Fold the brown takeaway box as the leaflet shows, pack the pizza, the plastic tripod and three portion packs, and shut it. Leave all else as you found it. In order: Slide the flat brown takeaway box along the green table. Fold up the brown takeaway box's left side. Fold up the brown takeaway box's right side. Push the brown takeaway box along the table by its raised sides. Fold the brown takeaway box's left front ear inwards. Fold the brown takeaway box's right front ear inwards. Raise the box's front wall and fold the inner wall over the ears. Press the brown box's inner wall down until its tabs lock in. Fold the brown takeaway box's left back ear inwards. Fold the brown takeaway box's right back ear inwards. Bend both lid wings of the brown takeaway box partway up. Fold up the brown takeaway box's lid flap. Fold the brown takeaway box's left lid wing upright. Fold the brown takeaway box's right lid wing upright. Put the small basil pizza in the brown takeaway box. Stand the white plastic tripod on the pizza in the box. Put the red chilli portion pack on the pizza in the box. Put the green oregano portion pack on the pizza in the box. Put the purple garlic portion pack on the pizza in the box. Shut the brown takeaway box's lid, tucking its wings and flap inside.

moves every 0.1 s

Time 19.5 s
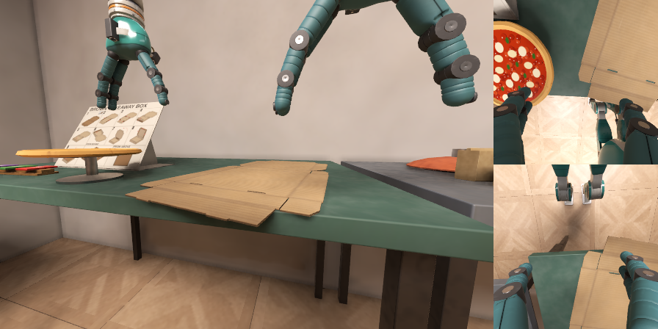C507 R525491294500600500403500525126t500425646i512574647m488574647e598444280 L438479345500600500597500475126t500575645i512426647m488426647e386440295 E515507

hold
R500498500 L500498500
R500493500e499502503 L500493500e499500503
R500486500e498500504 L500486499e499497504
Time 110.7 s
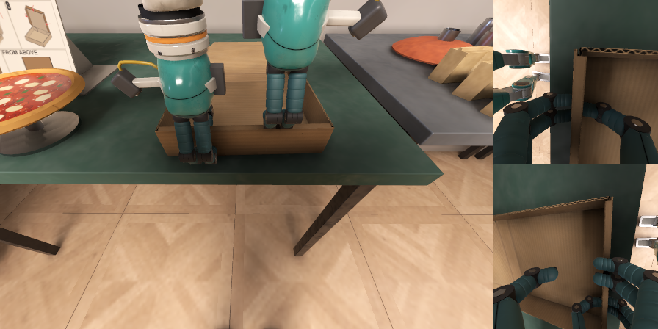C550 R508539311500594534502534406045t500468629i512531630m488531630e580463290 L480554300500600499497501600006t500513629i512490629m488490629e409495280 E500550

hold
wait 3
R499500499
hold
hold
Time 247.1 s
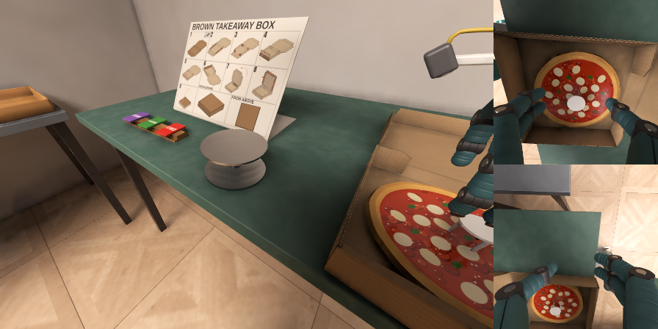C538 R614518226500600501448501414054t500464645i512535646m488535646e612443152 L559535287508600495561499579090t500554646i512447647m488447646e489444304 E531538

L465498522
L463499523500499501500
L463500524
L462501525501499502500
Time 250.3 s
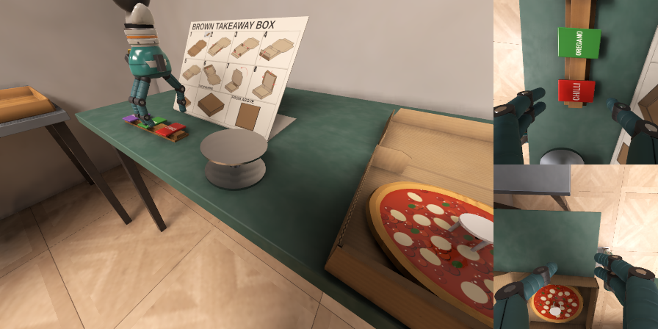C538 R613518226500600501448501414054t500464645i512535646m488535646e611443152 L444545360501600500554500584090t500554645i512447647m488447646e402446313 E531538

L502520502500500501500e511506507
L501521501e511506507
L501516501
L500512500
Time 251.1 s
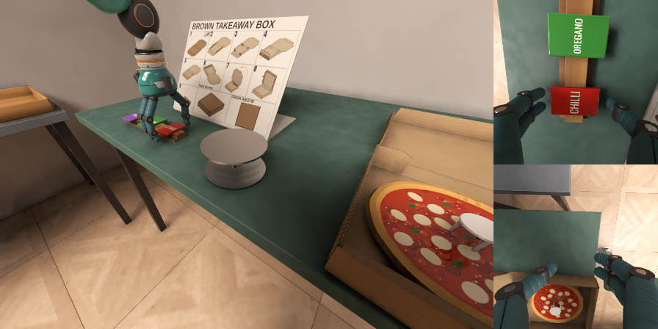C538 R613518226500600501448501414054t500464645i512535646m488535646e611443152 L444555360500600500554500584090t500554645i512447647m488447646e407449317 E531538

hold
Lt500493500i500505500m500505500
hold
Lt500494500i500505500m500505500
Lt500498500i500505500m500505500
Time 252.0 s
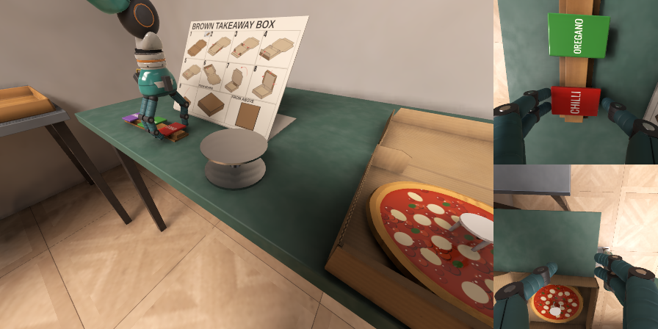C538 R613518226500600501448501414054t500464645i512535646m488535646e611443152 L444555360500600500554500584073t500547645i512457647m488457646e407449316 E531538

Lt500496500i500505500m500505500
Lt500496500i500505500m500505500
Lt500495500i500505500m500505500
Lt500499500i500501500m500501500
Lt500496500i500503500m500503500
Lt500494500i500504500m500504500
Lt500493500
hold
Li500505499
Lm500505499
hold
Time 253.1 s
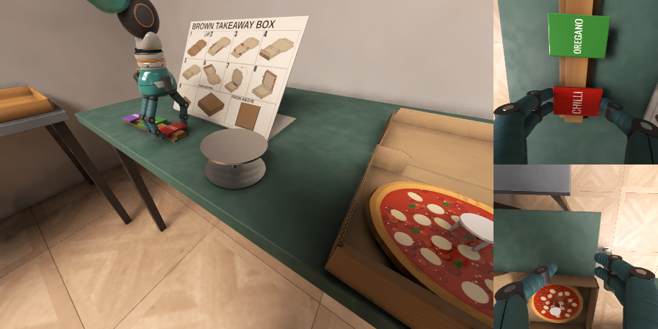C538 R613518226500600501448501414054t500464645i512535646m488535646e611443152 L444555360500600500554500584067t500544646i512461647m488461647e407449316 E531538

L500498500
L500495500
L500487500
L500475500500501500500
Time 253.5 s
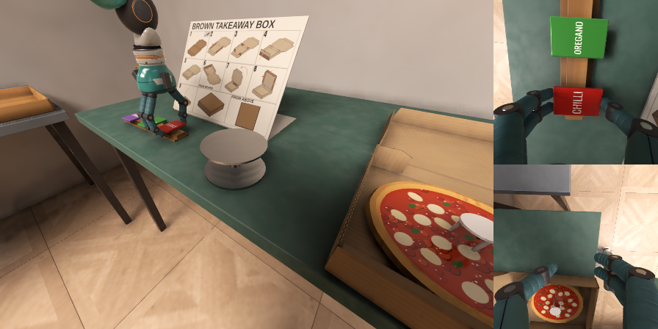C538 R613518226500600501448501414054t500464645i512535646m488535646e611443152 L444552360500600500554500584066t500544646i512461646m488461646e406448316 E531538

L501467499
L503465498500501500500
L509469495
L517475489
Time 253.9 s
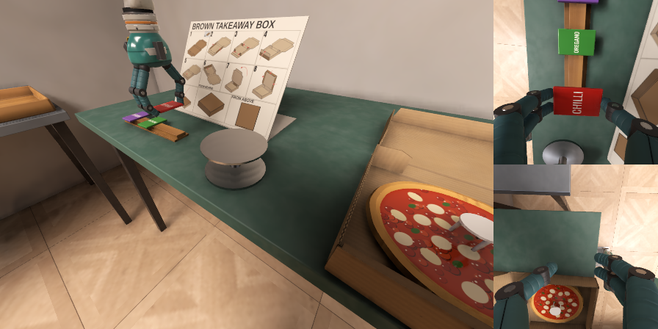C538 R614518226500600501448501414054t500464645i512535646m488535646e612443152 L446538359500600500555500584066t500544646i512461646m488461646e402442312 E531538

L525483483500501500500e505489499
L530491480e513489503
L533496479e515493505
L534499477e518496507
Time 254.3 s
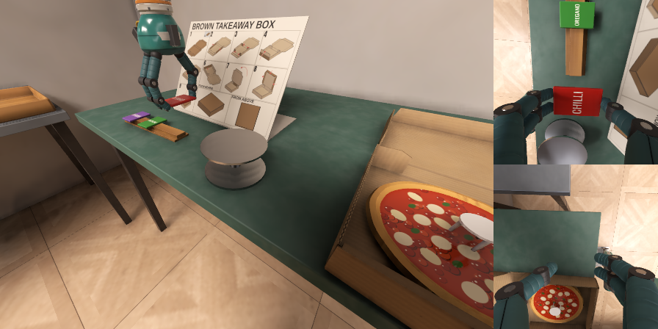C538 R613518226500600500448500414054t500464645i512535646m488535646e612443153 L459533351500600500556500583066t500544646i512461646m488461646e406438313 E531538

L535499477499501500500
L536500476
L538500475500501500500
L539500475
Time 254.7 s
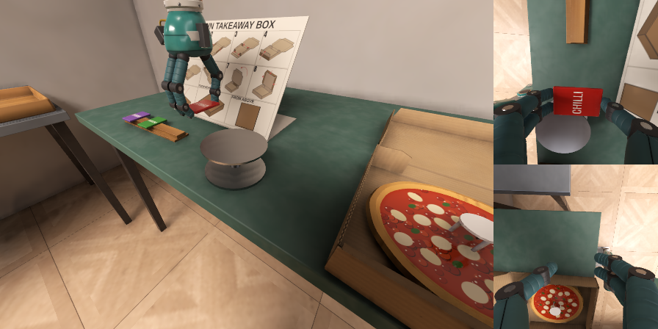C538 R613518226500600500448501414054t500464645i512535646m488535646e612443152 L475533340499600500557500582066t500544646i512461646m488461646e416437316 E531538

L540500474500501499500
L540500473e534494505
L541500472499501500500
L542500472
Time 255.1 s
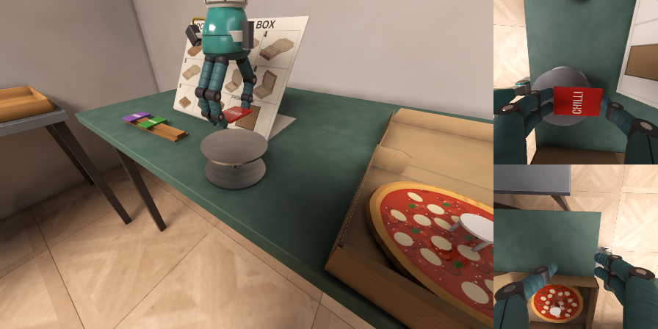C538 R613518226500600501448501414054t500464645i512535646m488535646e612443152 L493533328500600500558500582066t500544646i512461646m488461646e431434318 E531538

L542501472500501500500
L543500472500501499500
L543500472500501499500
L542500472e545499493
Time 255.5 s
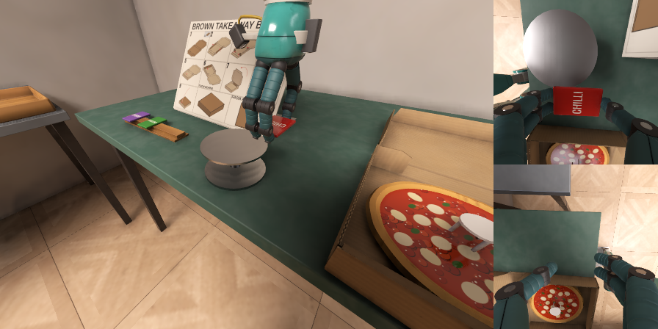C538 R613518226500600500448501414054t500464645i512535646m488535646e612443152 L512533316500600500559500581066t500544646i512461646m488461646e449435318 E531538

L543500471499501500500
L543500472
L542501472500501499500
L541500472500501499500
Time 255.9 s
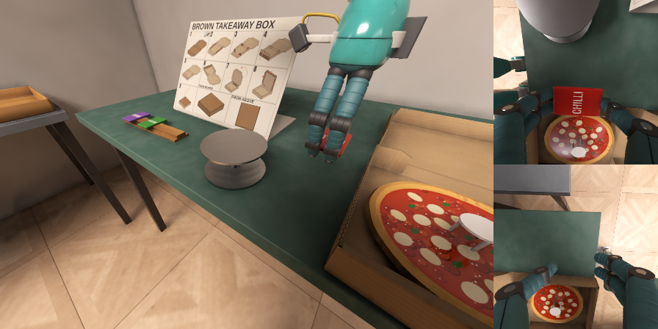C538 R613518226500600500448501414054t500464645i512535646m488535646e611443152 L531533304500600500560500580066t500544646i512461646m488461646e468436314 E531538

L540500473500501500500
L540500474500501500500
L539500474
L537500475500501499500
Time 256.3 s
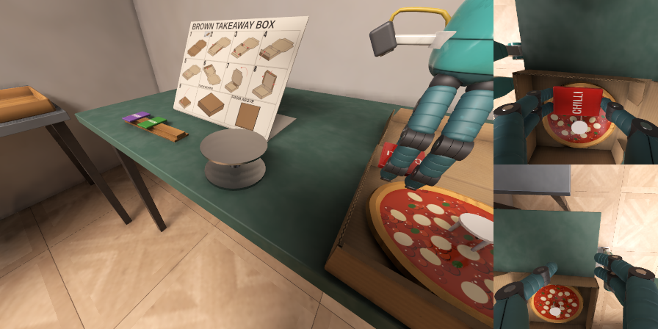C538 R613518226500600500448501414054t500464645i512535646m488535646e611443152 L548533292499600500561501580066t500544646i512461646m488461646e484440306 E531538

L536500476
L535500477500501500500
L534500477
L533501478
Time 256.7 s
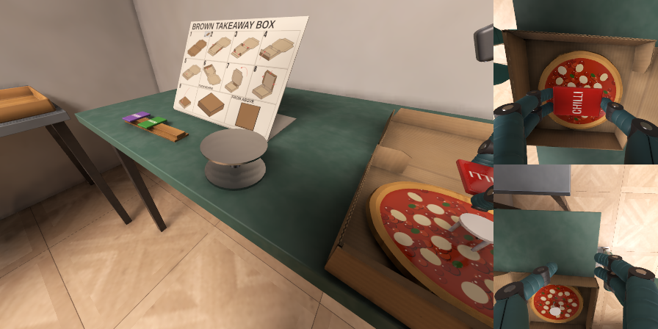C538 R613518226500600500448501414054t500464645i512535646m488535646e611443152 L564533282499600500562501579066t500544646i512461646m488461646e498445296 E531538

L532503479500501499500
L531505480
L527510482
L522519485500501500500
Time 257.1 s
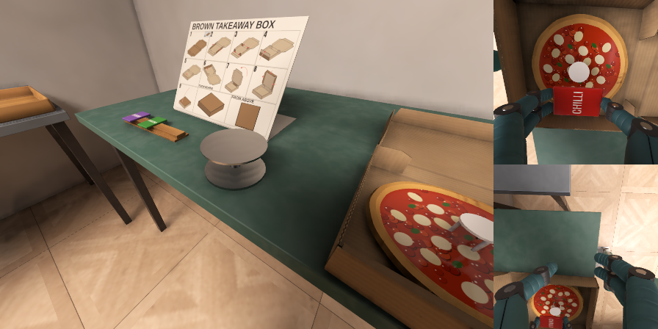C538 R613518226500600500448501414054t500464645i512535646m488535646e611443152 L578535273500600500563501578066t500544646i512461646m488461646e508453285 E531538

L514527491
L506532496
L501529500
L500522501
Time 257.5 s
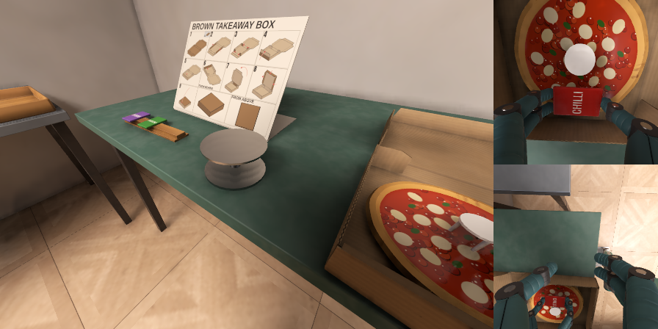C538 R613518226500600500448501414054t500464645i512535646m488535646e611443152 L581548270499600499563501577066t500544646i512461646m488461646e512464279 E531538

L500515501
L500510499
L500506499
L500504500
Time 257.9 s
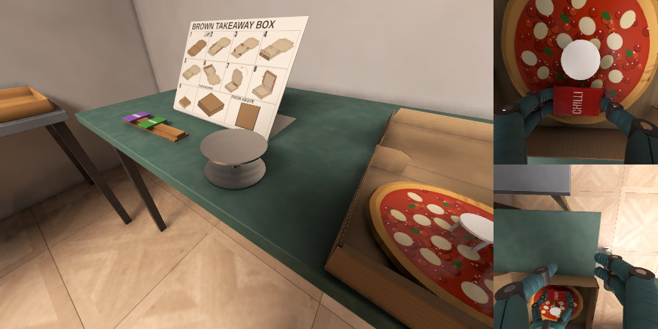C538 R613518226500600501448501414054t500464645i512535646m488535646e611443152 L581553270500600500563500577066t500544646i512461646m488461646e512468278 E531538

hold
hold
hold
Lt500497500i500502500m500502500
Lt500501500i500501500m500500501
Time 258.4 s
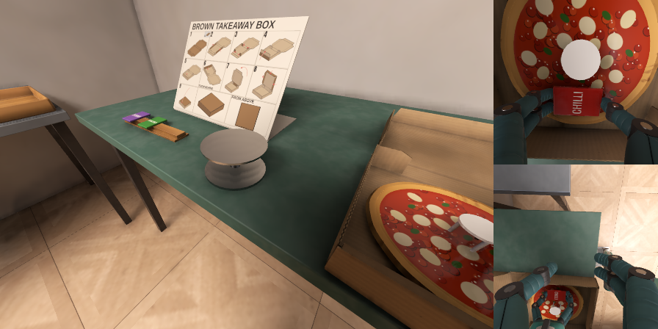C538 R614518226500600501448501414054t500464645i512535646m488535646e612443152 L582553271500600500563500577067t500544646i512461646m488461646e513468278 E531538

Lt500502500i500498500m500498500
Lt500503500i500497500m500497500
Lt500503500i500495500m500495500
Lt500505500i500491500m500491500
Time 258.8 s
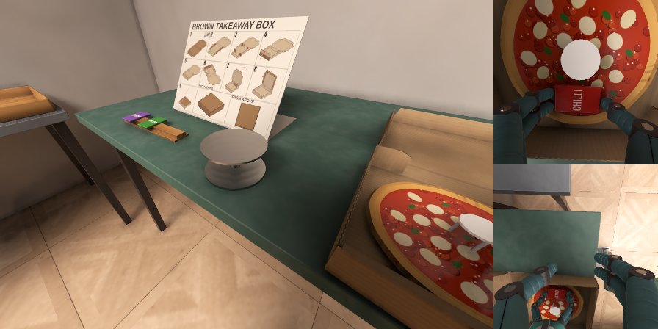C538 R613518226500600501448501414054t500464645i512535646m488535646e612443152 L582553270500600500563500577072t500547646i512458646m488458646e513468278 E531538

Lt500506500i500490500m500491500
Lt500505499i500491500m500491500
Lt500501500i500493500m500493500
Lt500499500
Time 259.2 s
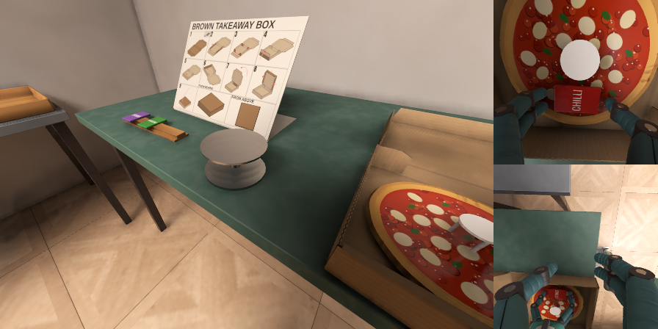C538 R613518226500600501448501414054t500464645i512535646m488535646e612443152 L582553271500600500563501578086t500552645i512449646m488450646e512468278 E531538

Lt500497500
Li500499501m500499500
Lt500495500i500503500m500502500
Lt500492500i500507500m500506500
Lt500487500i500511501m500511501
L499493500t500490500i500508501m500508501
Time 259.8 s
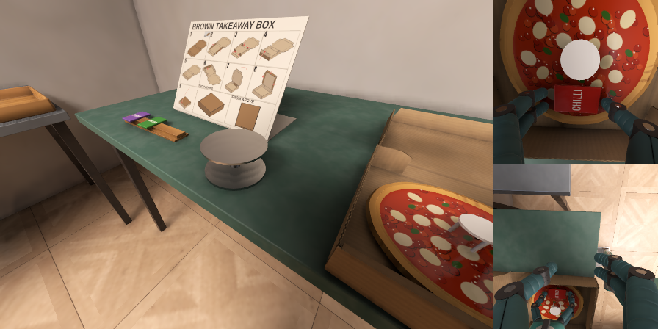C538 R614518226500600501448501414054t500464645i512535646m488535646e612443152 L582553271500600500563500577076t500545645i512453646m488453646e512468278 E531538

L499479501t500500501i500501500m500501500
L498467502t500512500i500493500m500492500
L495465503t500515500i500490500m500490500
L487471508500499500500i500492500m500492500
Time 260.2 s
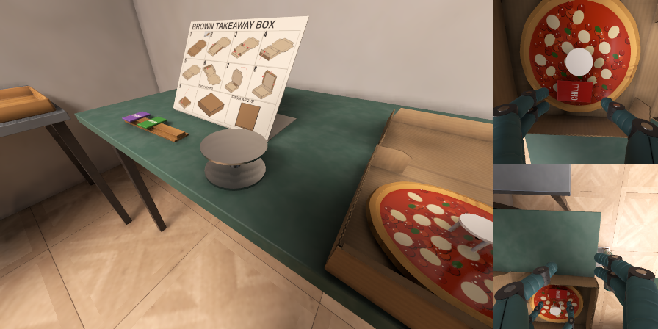C538 R613518226500600501448501414054t500464645i512535646m488535646e611443152 L580541271500600500563500578082t500549646i512451647m488451647e511459281 E531538

L478480515e483471523
L472488519
L468494521
L467497522500499500500
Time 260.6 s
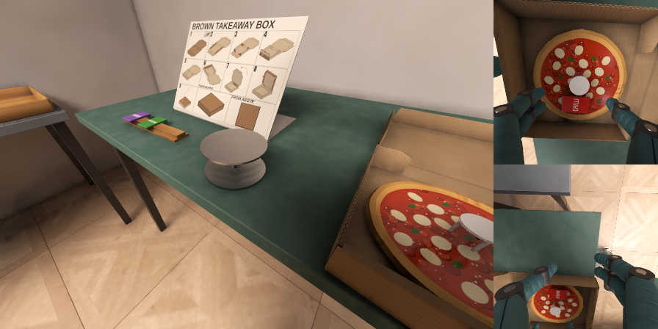C538 R613518226500600501448501414054t500464645i512535646m488535646e611443152 L569535279500600500562500578091t500554646i512447647m488447647e501448293 E531538

L466499523
L464500524500499501500
L463500524
L462500525
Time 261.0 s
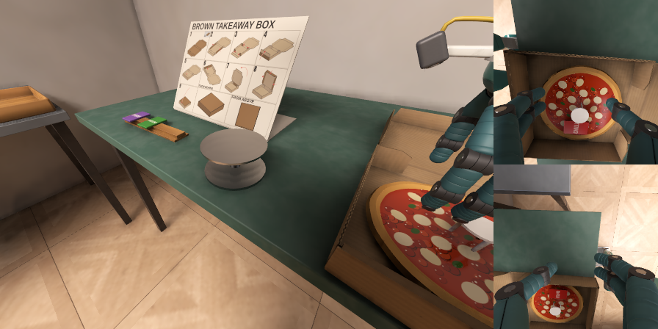C538 R613518226500600501448501414054t500464645i512535646m488535646e611443152 L555535288500600500561500579091t500555646i512447647m488447647e489442304 E531538

L462500526500499500500
L460500527
L459500527500499501500
L459500527500499501500
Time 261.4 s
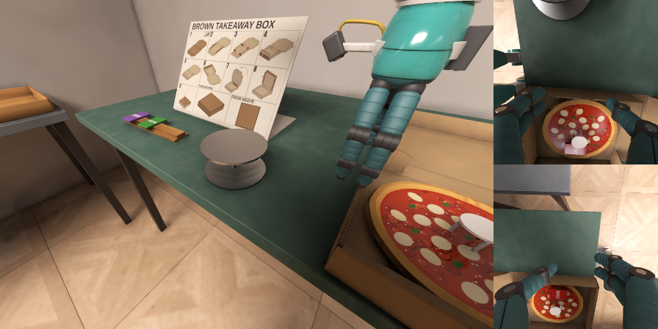C538 R613518226500600501448501414054t500464645i512535646m488535646e611443152 L535535301500600500560500580091t500555646i512447647m488447647e472438313 E531538

L458500527e461492513
L457500529500499500500e459493511
L456499529e458496509
L457499529500499501500
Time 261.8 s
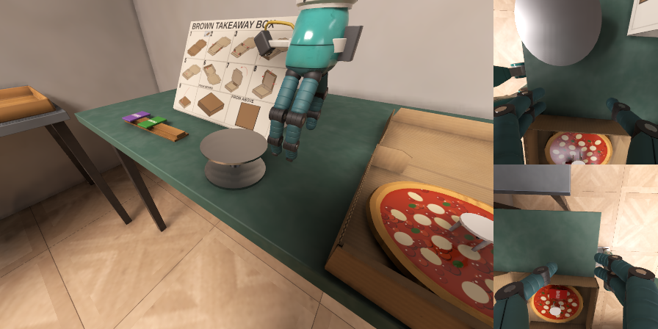C538 R613518226500600501448501414054t500464645i512535646m488535646e611443152 L516534313501600500559499581091t500555646i512447647m488447647e454435318 E531538

L456501529500499501500
L456501529
L456500529500499500500
L456499529e460500497
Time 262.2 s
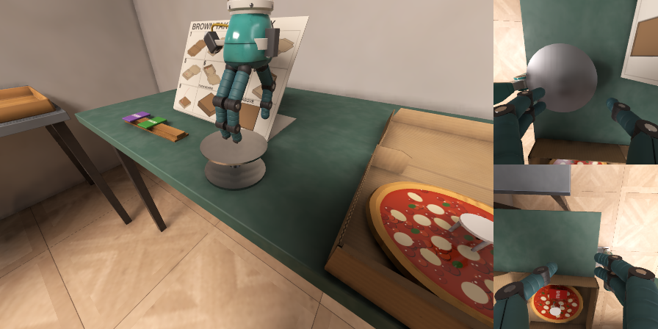C538 R614518226500600501448501414054t500464645i512535646m488535646e611443152 L496535326500600500558500581091t500555646i512447647m488447647e434436319 E531538

L456500529500499501500
L458500529
L458501528501499501500
L459499527501499500500
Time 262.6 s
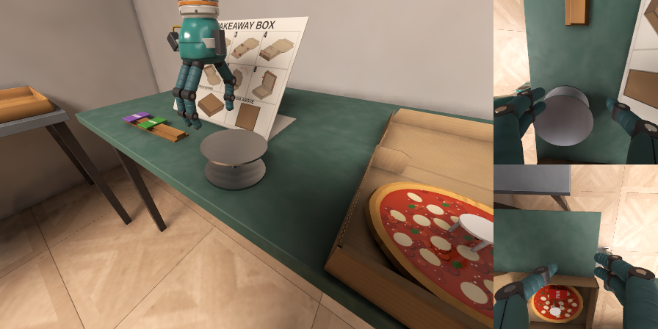C538 R614518226500600501448501414054t500464645i512535646m488535646e611443152 L477535338500600500557500582091t500555646i512447647m488447647e418437317 E531538

L460499527500499500500
L460500526e477502492
L462500525500499501500
L464500524
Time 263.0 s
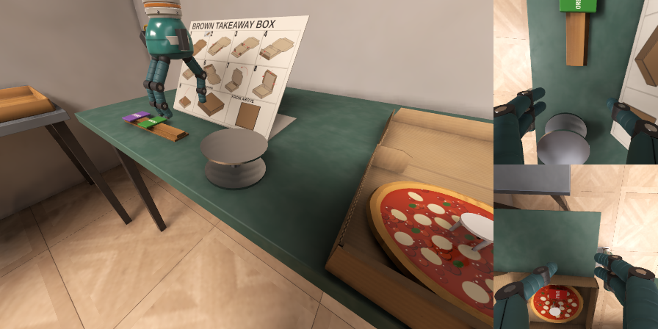C538 R613518226500600500448500414054t500464645i512535646m488535646e612443152 L460534350500600500556500583091t500555646i512447647m488447647e407438313 E531538

L464499524501499500500
L464500523
L466500522500499500500
L467501522
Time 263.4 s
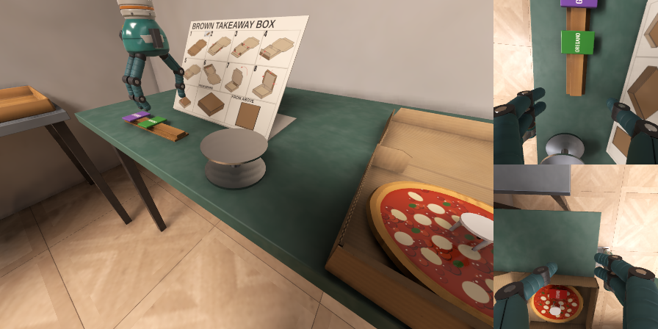C538 R613518226500600501448501414054t500464645i512535646m488535646e612443152 L444534360500600500555500584091t500555646i512447647m488447647e400441311 E531538

L468501522
L470503520501499501500
L471507519e500504501
L477515516500499500500
